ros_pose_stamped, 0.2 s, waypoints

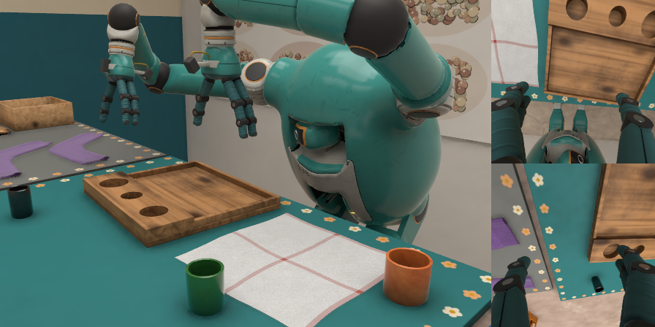R 490 -340 145, 23 10 -97, 4 99 11, 126, tips 0 -75 146, 12 74 147, -12 74 147. L 439 -12 170, 0 0 -100, 0 -100 0, 126, tips 0 75 145, 12 -74 147, -12 -74 147. Base. Camera 994 633 341, -66 -69 -28, -72 69 0
right_pose: {position: {x: 0.4901, y: -0.3398, z: 0.1454}, orientation: {x: 0.025, y: 0.992, z: 0.052, w: 0.114}}
right_gripper: {position: 0.1261}
right_thumb: {thumb_x: 0.0000, thumb_y: -0.0749, thumb_z: 0.1456}
right_index: {index_x: 0.0115, index_y: 0.0736, index_z: 0.1467}
right_middle: {middle_x: -0.0115, middle_y: 0.0736, middle_z: 0.1467}
left_pose: {position: {x: 0.4395, y: -0.0122, z: 0.1700}, orientation: {x: -1.000, y: -0.001, z: 0.000, w: 0.000}}
left_gripper: {position: 0.1261}
left_thumb: {thumb_x: 0.0000, thumb_y: 0.0751, thumb_z: 0.1454}
left_index: {index_x: 0.0115, index_y: -0.0740, index_z: 0.1466}
left_middle: {middle_x: -0.0115, middle_y: -0.0740, middle_z: 0.1466}
base: {forward: 0.0000, left: 0.0000, turn_left: 0.000}

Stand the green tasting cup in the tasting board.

right_pose: {position: {x: 0.4971, y: -0.3298, z: 0.1534}, orientation: {x: 0.015, y: 0.992, z: 0.047, w: 0.120}}
left_pose: {position: {x: 0.4393, y: -0.0122, z: 0.1698}, orientation: {x: -1.000, y: -0.001, z: 0.000, w: 0.000}}
base: {forward: 0.0000, left: 0.0001, turn_left: 0.000}
